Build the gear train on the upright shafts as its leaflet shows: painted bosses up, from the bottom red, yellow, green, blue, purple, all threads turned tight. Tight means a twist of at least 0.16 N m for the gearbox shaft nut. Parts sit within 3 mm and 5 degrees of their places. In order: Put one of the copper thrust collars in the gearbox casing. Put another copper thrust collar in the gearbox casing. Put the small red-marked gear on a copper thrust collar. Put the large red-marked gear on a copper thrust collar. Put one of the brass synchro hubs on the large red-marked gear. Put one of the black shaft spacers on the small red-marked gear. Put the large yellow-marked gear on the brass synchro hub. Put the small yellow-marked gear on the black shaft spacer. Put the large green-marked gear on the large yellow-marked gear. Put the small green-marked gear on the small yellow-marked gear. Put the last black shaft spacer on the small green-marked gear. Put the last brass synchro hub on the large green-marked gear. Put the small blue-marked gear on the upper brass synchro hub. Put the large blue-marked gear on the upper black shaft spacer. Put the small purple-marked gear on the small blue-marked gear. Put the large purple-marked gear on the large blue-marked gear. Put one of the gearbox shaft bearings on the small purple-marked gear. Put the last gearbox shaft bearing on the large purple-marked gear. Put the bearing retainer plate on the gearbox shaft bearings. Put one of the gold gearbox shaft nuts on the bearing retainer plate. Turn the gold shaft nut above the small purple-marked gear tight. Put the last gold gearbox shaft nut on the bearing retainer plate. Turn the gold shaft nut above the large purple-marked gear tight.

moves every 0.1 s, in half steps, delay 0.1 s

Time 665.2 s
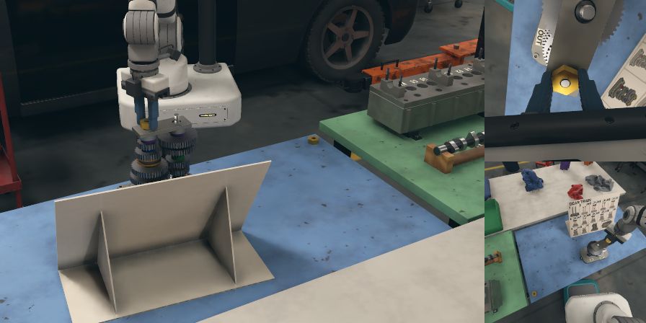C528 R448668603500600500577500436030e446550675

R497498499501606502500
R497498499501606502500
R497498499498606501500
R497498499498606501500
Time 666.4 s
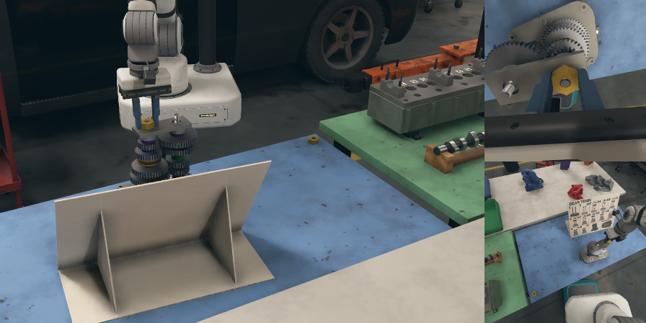C528 R448668603501600500406501465030e446550675

R498498501500500500512
hold
hold
hold
R500500500500492500500
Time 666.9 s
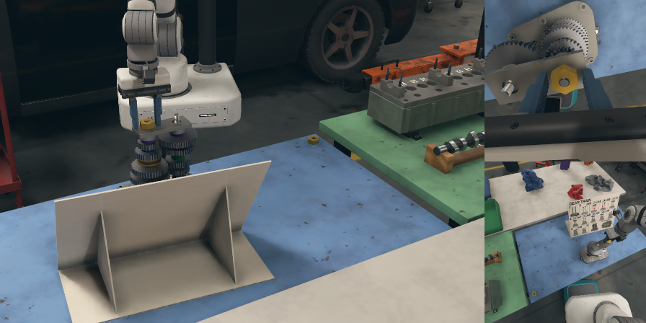C528 R447667603501600500406501465042e446550675

R500500500501456502500
R501500502501416502500
R501500502500398500500
R500500500500394500500
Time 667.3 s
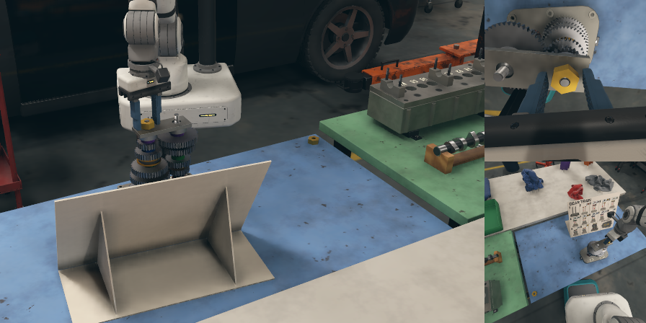C528 R448668603500600500430500429042e446550675

R500500500500394500500
R500500500502394499500
R500500500502394499500
R500500500500394500500
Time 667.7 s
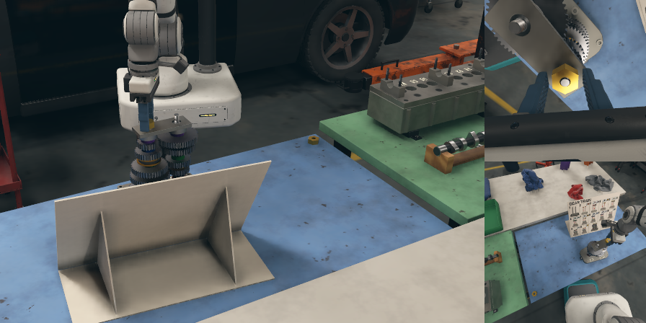C528 R448668603500600500502500400042e446550675

R500500500500394500500
R500498500500394500500
R500500500500394500500
R500500500500394500500
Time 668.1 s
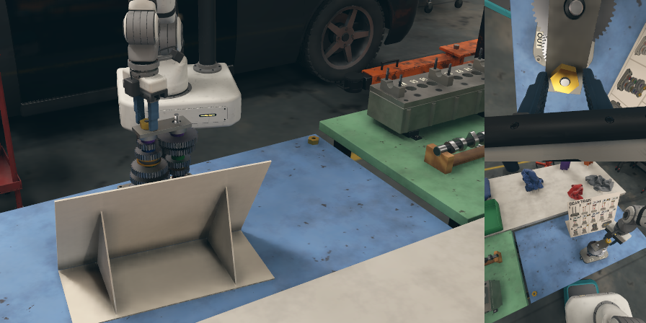C528 R448668603500600500574500432042e446550675

R500500500500394500500
R500500500500394500500
R500500500501394502500
R500498500501394502500
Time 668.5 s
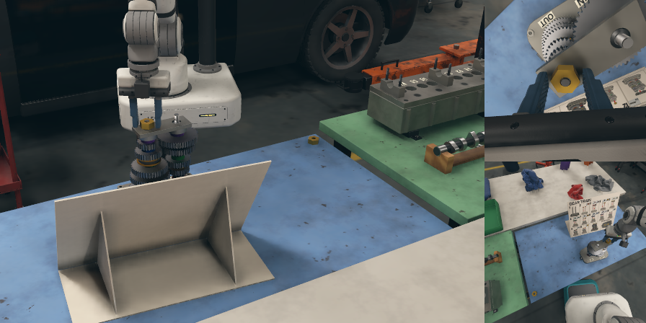C528 R448668603500600500600500506042e446550675

R500498500500394500500
R498500501500394500500
R498500501500394500500
R500500500501394502500
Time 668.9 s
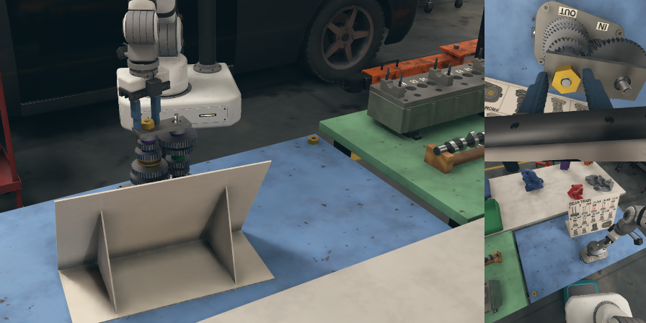C528 R447668603500600499564500577042e446550676

R500500500501394502500
R501500502500394500500
R500500500500394500500
R500498500500394500500
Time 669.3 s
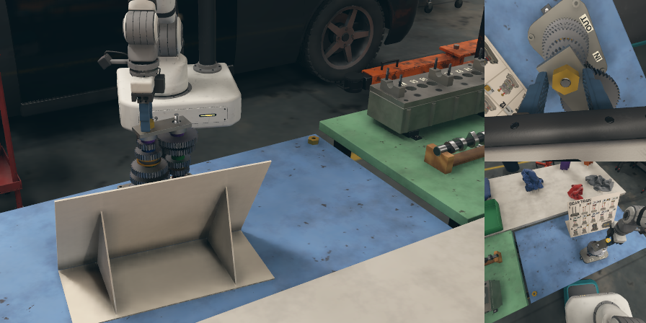C528 R448668603500600499489501599042e446550676

R500500500500394500500
R500500500500402500500
R500500500500438500500
hold
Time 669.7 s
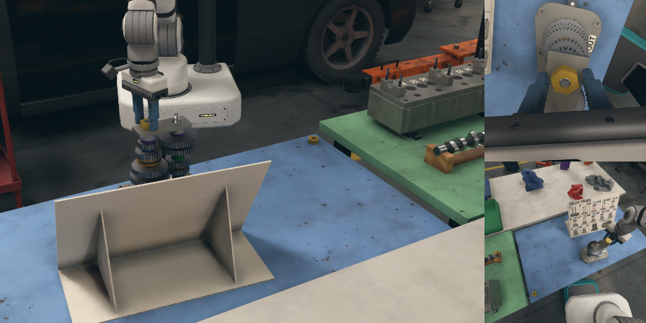C528 R448668603500600500425501566042e446550675

hold
R500500500500500500483
hold
hold
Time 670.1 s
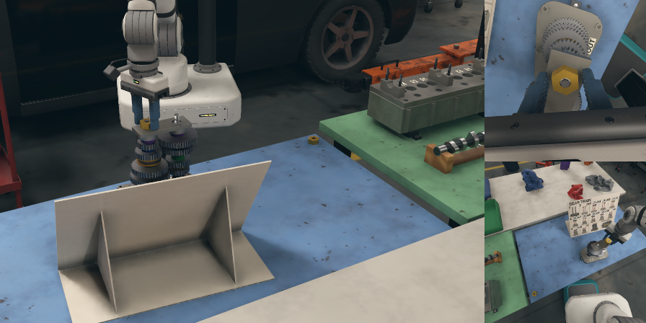C528 R448668603501600500422501563040e446550675

hold
hold
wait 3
R500498500500546500500
R500498500500590500500
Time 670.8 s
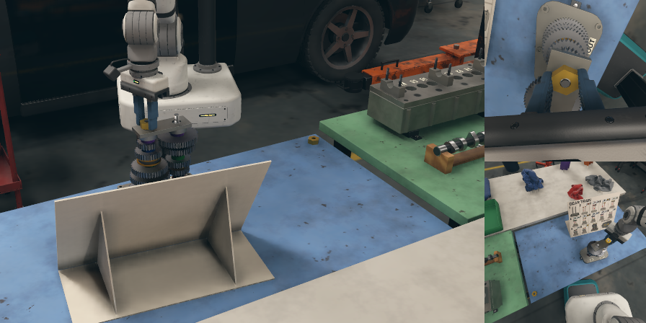C528 R448668603500600500422501563030e446550675

R500498500500604500500
R500498500500606500500
R500498500500608500500
R502498499500606500500
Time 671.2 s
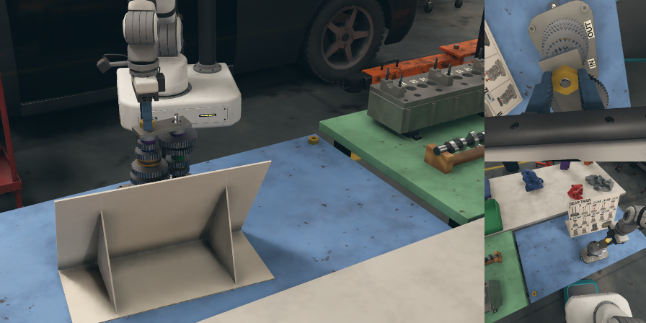C528 R447668603500600500485500599030e446550675

R502498499500606500500
R502498499500606500500
R501498497500606500500
R501498497500606500500
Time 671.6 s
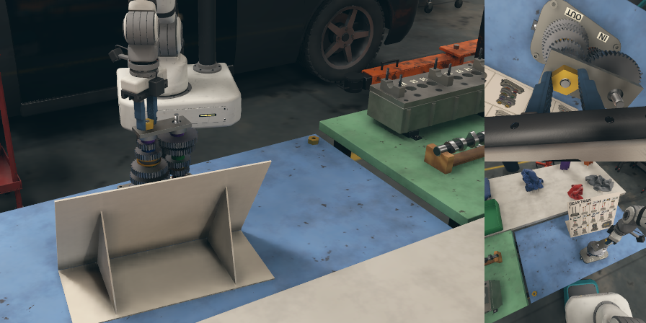C528 R447668603500600500561500579030e446550675

R499498498498606501500
R499498498498608501500
R499498498498608501500
R499498498498606501500
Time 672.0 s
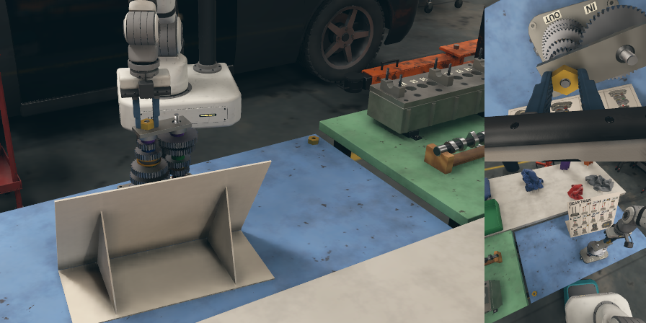C528 R448668603500600500598500521030e446550675

R499498498498606501500
R499498498498606501500
R497498499498606501500
R497498499498606501500
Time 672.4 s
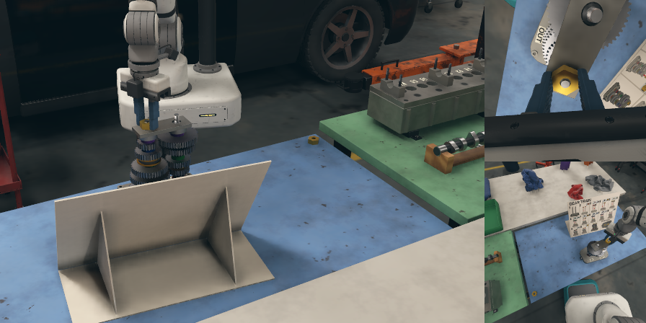C528 R448668603500600501576500436030e446550675

R497498499498606501500
R497498499498606501500
R497498499500606500500
R497498499500608500500
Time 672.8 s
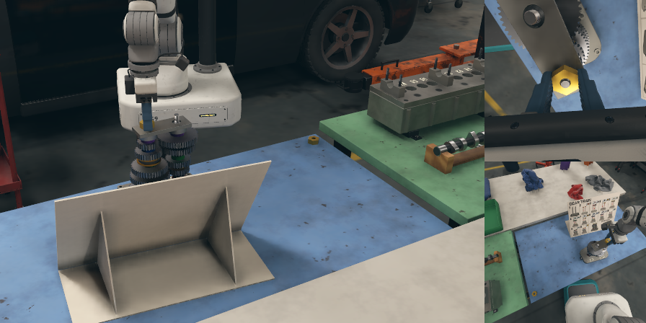C528 R448668603500600500517500401030e446550675

R497498499499608503500
R498498501501606502500
R498498501500606500500
R498498501500600500500
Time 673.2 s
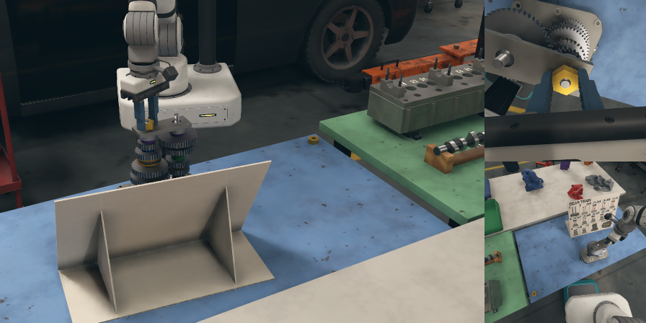C528 R448668603500600500432501426030e446550675

R498498501500562500500
hold
hold
hold
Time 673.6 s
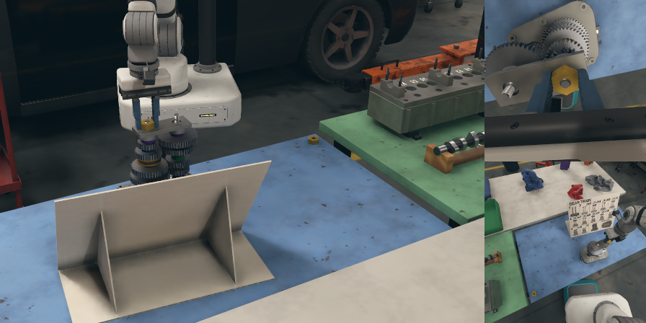C528 R448668603501600500406501466030e446550675

R498498501500500500512
hold
hold
hold
hold
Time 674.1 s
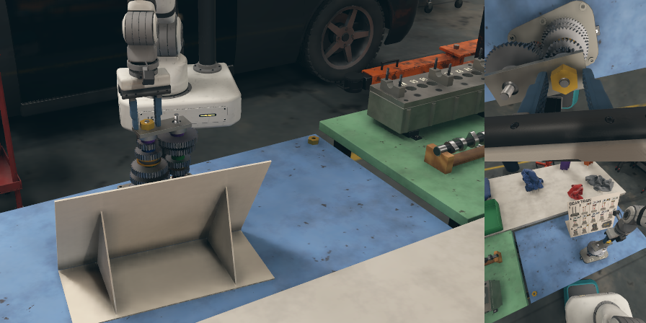C528 R447668603501600500406501466041e446550675

hold
R501500502500476500500
R501500502500434500500
R500500500500404500500
R500500500500394500500
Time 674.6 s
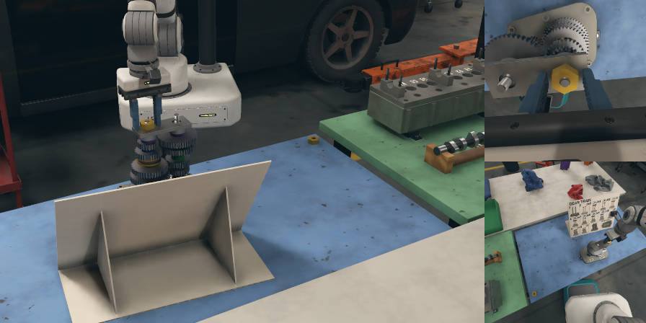C528 R448668603501600500416501445042e446550675

R500500500500394500500
R500500500500394500500
R500500500500394500500
R500500500500394500500
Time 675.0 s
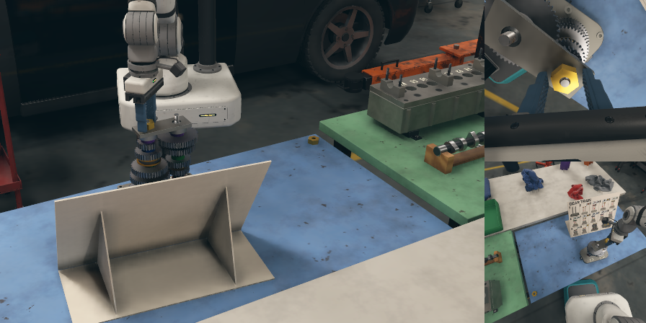C528 R448668603500600500481500402042e446550675

R500498500500394500500
R500498500500394500500
R500500500500394500500
R500500500501394502500
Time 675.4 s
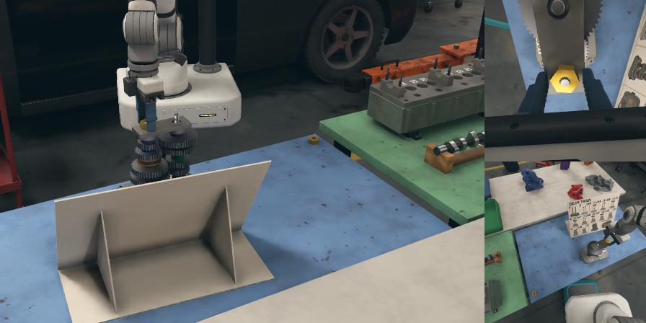C528 R448668603500600500558500418042e446550675

R500500500501394502500
R500500500500394500500
R498500501500394500500
R498500501500394500500
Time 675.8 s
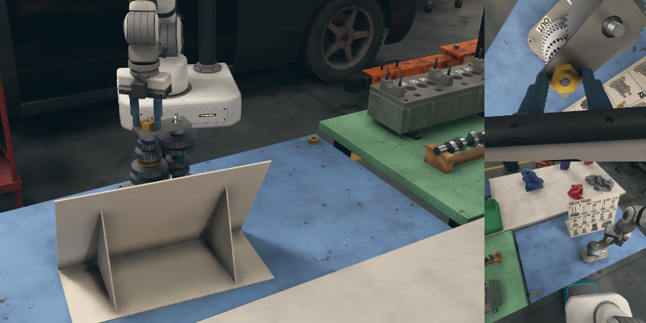C528 R448668603500600500599500485042e446550675

R500500500500394500500
R500500500501394502500
R500498500501394502500
R500498500502394499500
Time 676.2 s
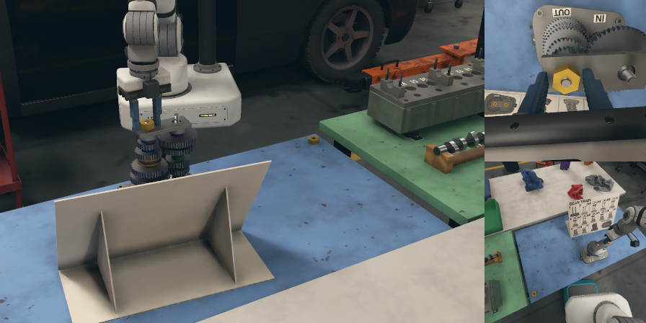C528 R447668603500600499579501561042e446550675

R500500500502394499500
R500500500500394500500
R500500500500394500500
R501500502500394500500
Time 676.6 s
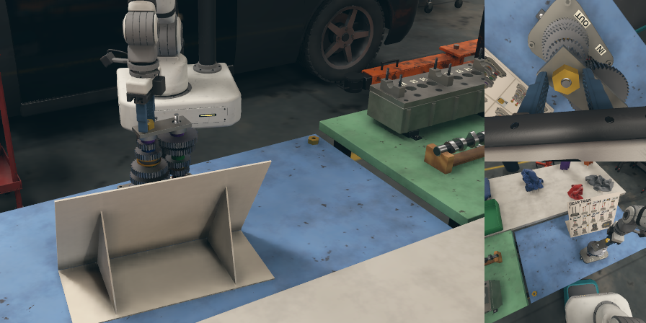C528 R448668603500600500511500599042e446550675

R500500500500394500500
R500498500500394500500
R500500500500418500500
R500500500500462500500
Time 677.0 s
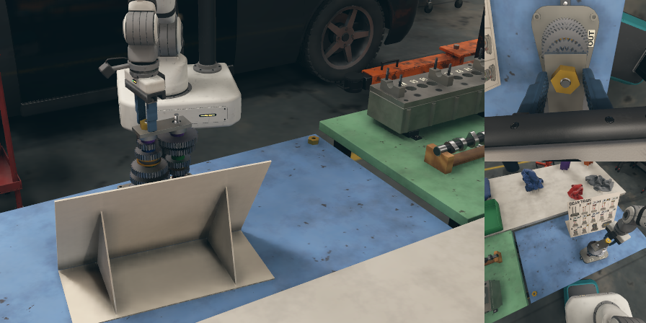C528 R448668603500600500436500576042e446550675

R500500500500490500500
hold
R500500500500502500483
hold
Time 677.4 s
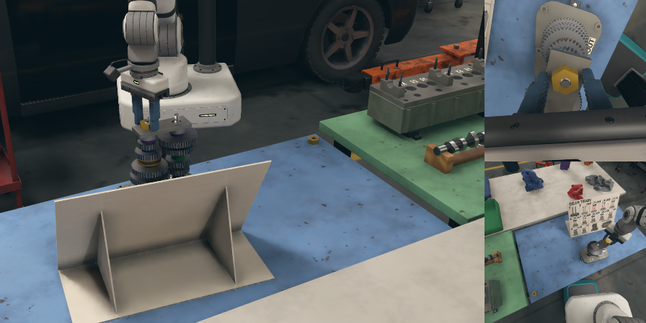C528 R448668603500600500423500564042e446550675

R500500500500500500500
hold
hold
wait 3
R500498500500544500500
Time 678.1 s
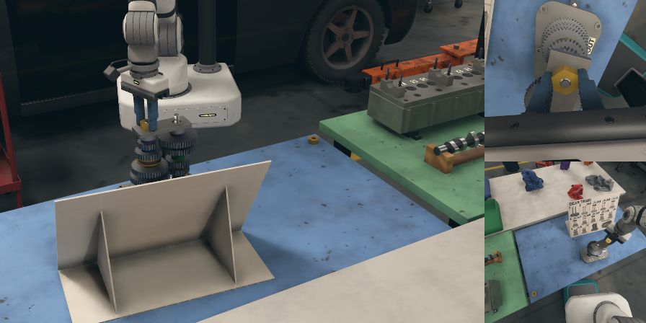C528 R448668603500600500423500564030e446550675

R500498500500586500500
R500498500498600501500
R500498500498602501500
R500498500500604500500
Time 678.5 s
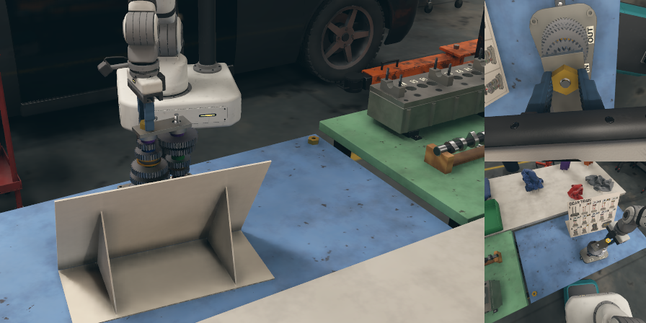C528 R447668603500600500465500593030e446550675

R500498500500604500500
R500498500498602501500
R500498500498602501500
R499498498498602501500
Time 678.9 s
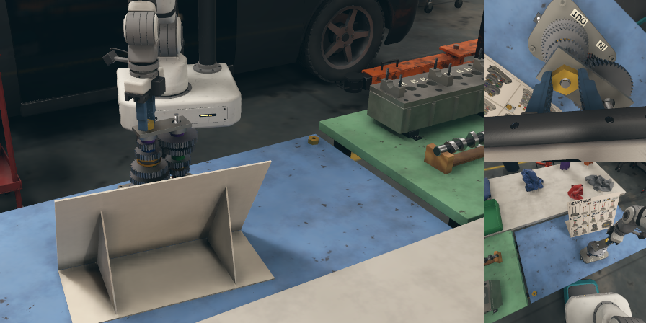C528 R447668603500600500541500591030e446550675

R499498498498602501500
R499498498498604501500
R499498498498604501500
R499498498498602501500
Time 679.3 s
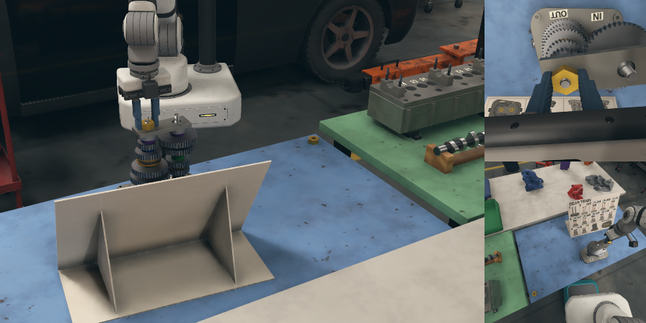C528 R448668603500600500593500536030e446550675

R499498498498602501500
R499498498498602501500
R499498498498602501500
R499498498498604501500
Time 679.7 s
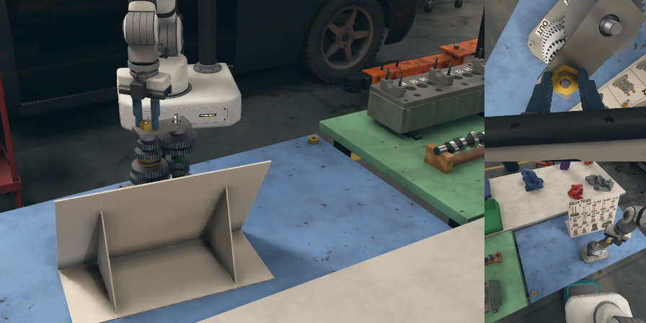C528 R448668603500600500592500461030e446550675

R497498499499600503500
R497498499499582503500
R497498499500560500500
R497498499500542500500
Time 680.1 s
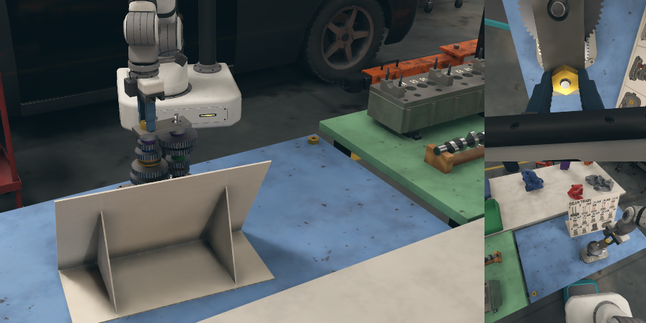C528 R448668603500600500544500410030e446550675

R497498499498530501500
R497498499498518501500
hold
R497498499501502502500
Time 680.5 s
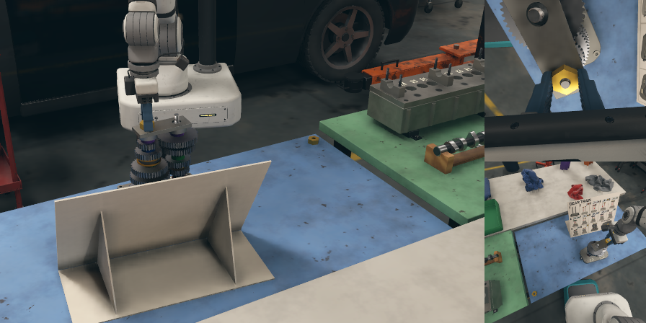C528 R448668603500600500522500402030e446550675

hold
hold
R500500500500500500500
hold
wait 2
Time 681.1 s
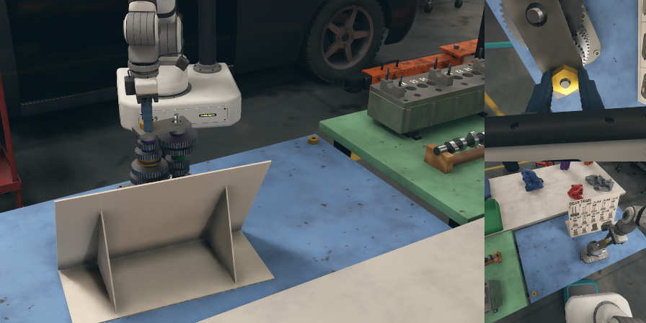C528 R448668603500600500521500402029e446550675

R500500500500500500510
R500500500500500500509
hold
hold
hold
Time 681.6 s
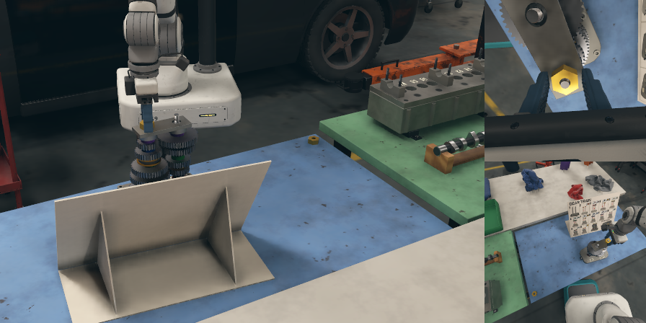C528 R448668603500600500521500402038e446550675

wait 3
R498480501
R500460500500498500500
R509450507500488500500
R521448518500474500500
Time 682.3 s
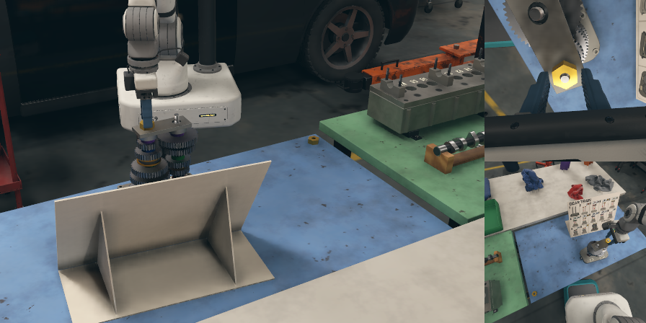C528 R448664603500600500522500402038e446549677

R541456532500458500500
R556468546500446500509
R565482552500442500500
R568492555500442500500
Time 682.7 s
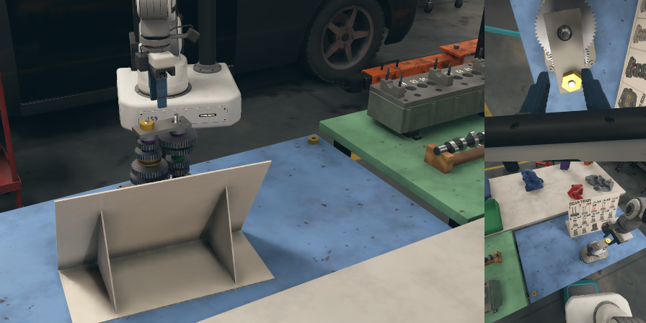C528 R456655610500600500549500413038e448547689

R568502557500442500500
R570508556502442499500
R570512556502442499500
R571516558502440499500
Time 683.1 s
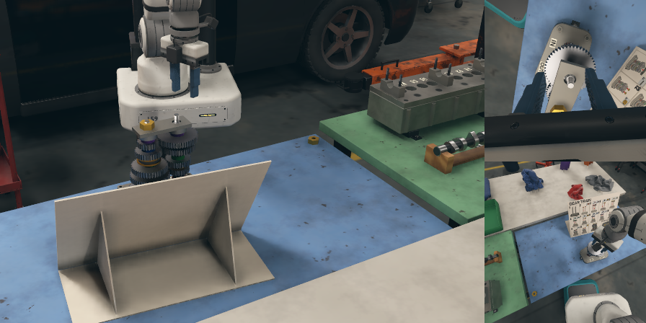C528 R471654622499600500582500442047e448546698

R572522560502440499500
R573524557499442498500
R573528557499442498500
R572530560502442499500
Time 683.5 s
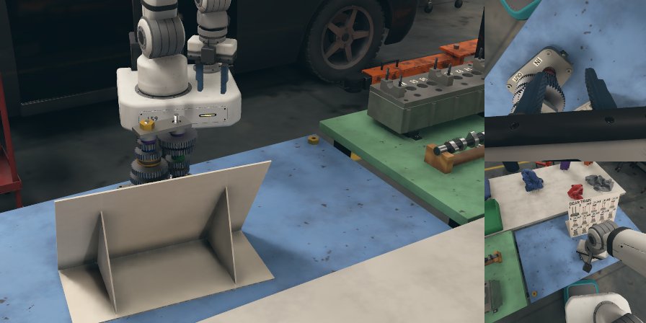C528 R486659635499600499599501483047e448546701

R574532559502442499500
R575534558502442499500
R575538558502440499500
R575540558501440497500
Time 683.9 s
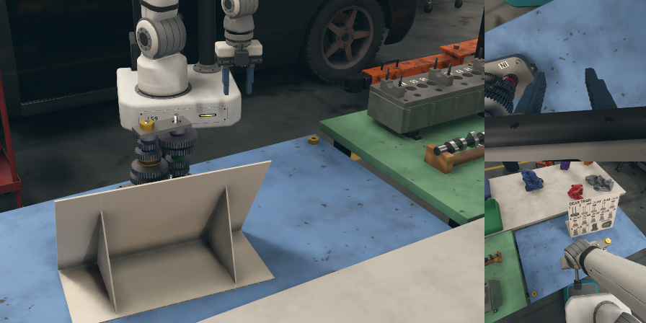C528 R500664647499600499598501522047e453546699

R574542561501442497500
R574542561502442499500
R575544558502442499500
R577548558501442497500
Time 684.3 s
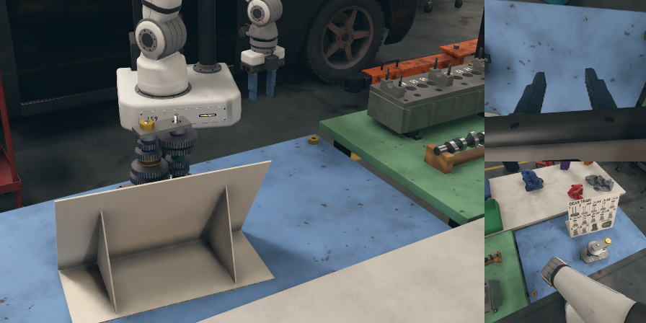C528 R518674662499600499575501566047e464548695

R575550558501442497500
R575552558502440499500
R575554558500440500500
R575556557499442498500
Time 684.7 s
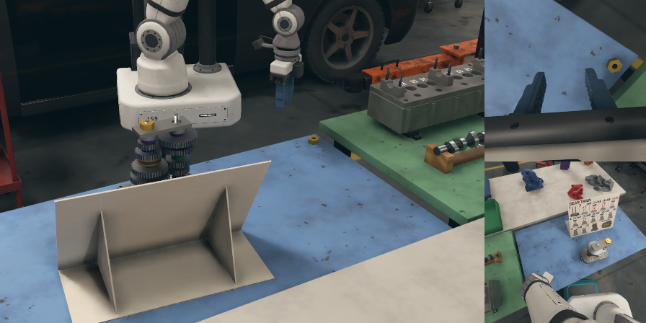C528 R534685675499600500539501592047e480552693

R574560555501442497500
R569564552502442499500
R559564543502448499500
R545560533502456499500
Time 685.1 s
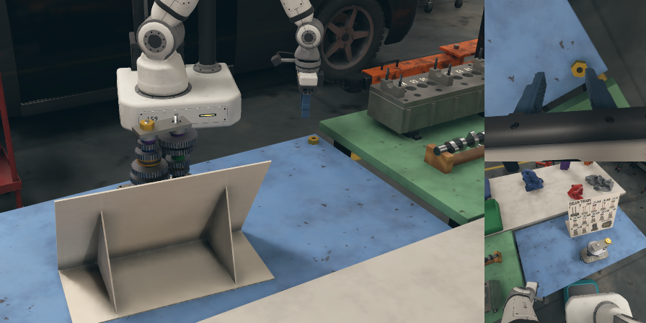C528 R549697687499600499495501600047e499561696

R528550520501468497500
R514538510499480498500
R506520504
R503506501500498500500
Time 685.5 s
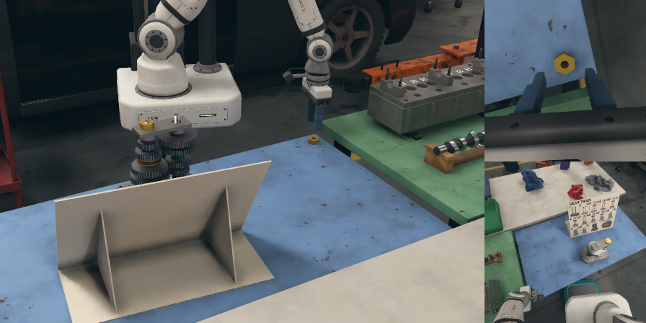C528 R556708692500600500472500596047e510569697

hold
hold
R497522499500502500500
R497542497502504499500
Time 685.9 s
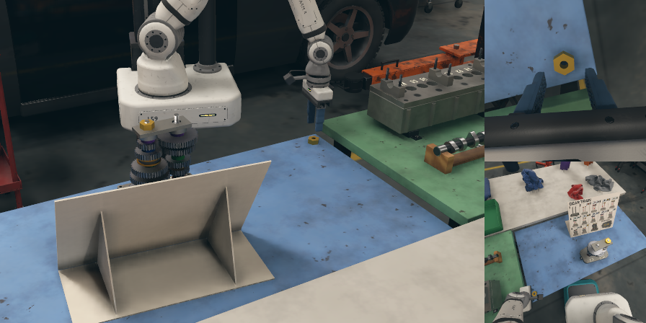C528 R556710692500600500470500595047e511569697

R499546496502504499500
R499540498
R500530500
R500520500
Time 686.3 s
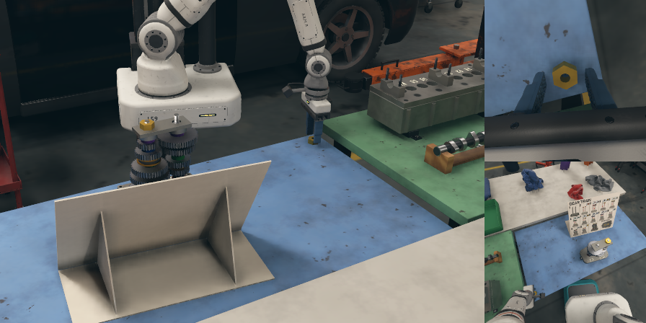C528 R556719691500600500472500596047e517575696

R500510500
hold
R500500500
R500500500500502500466
hold
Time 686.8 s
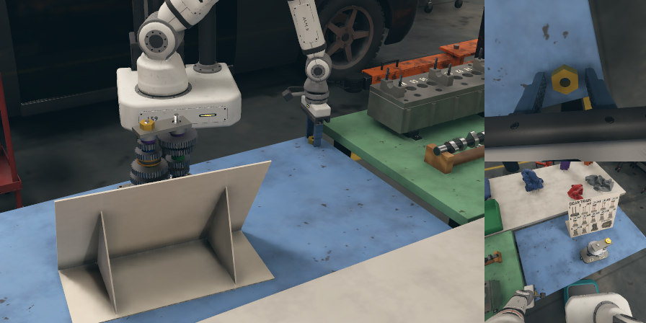C528 R556721691500600500472500596047e518577696

hold
hold
hold
hold
hold
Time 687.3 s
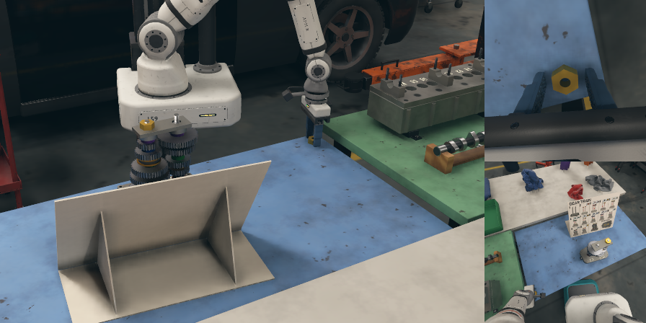C528 R556721691500600500473500596044e519577696

hold
hold
hold
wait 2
R497482499500498500500
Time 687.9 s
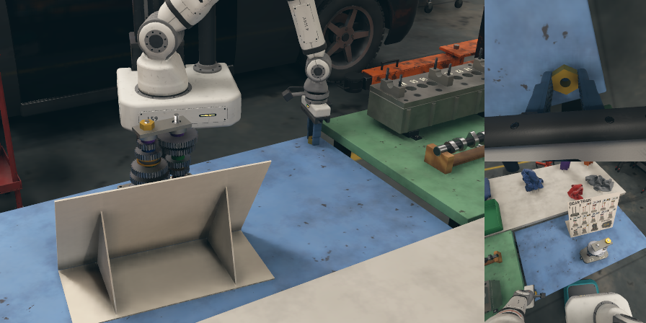C528 R556721691500600500473500596029e519577696

R492462496
R475442483500494500500
R455432467498488501500
R434430451500484500500
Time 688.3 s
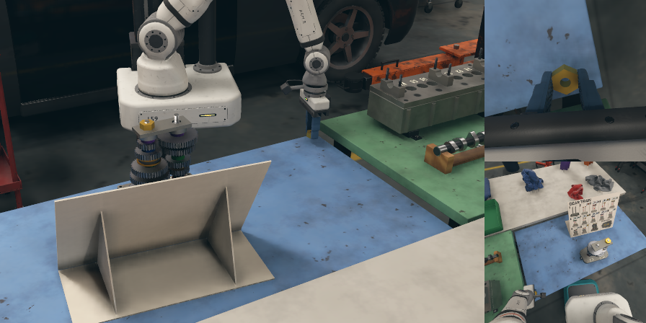C528 R553714690500600500470500595029e513571695

R419434444500482500500
R412438437498480501500
R410442436499478503500
R410444436499478503500
